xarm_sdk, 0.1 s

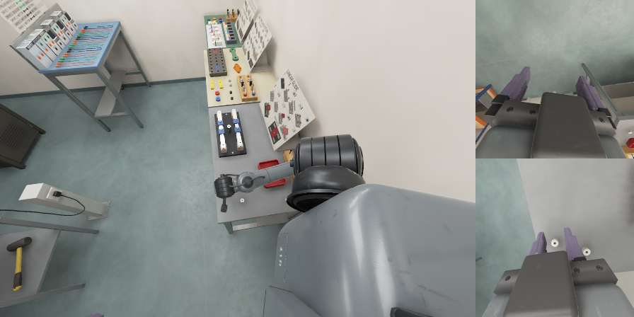R 290 -317 924, 13 -33 -93, -93 -36 0, 38. L 579 275 968, 0 0 -100, 0 -100 0, 94. Base. Head -77 60. Camera 175 -65 1673, 11 -49 -87, -98 -22 0
right.set_servo_cartesian([290.4, -316.7, 924.0, 179.9, -20.9, -69.0])
right.set_gripper_position(347)
left.set_servo_cartesian([579.4, 274.5, 968.2, -180.0, 0.0, 0.0])
left.set_gripper_position(850)
base.move(0.0, 0.0, 0.0)
head.move(-77.4, 60.2)

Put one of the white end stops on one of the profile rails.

right.set_servo_cartesian([288.8, -292.2, 911.7, 180.1, -20.3, -69.0])
left.set_servo_cartesian([579.2, 275.0, 968.7, -180.0, 0.0, 0.0])
base.move(0.1, 0.0, 0.0)
head.move(-77.3, 60.2)
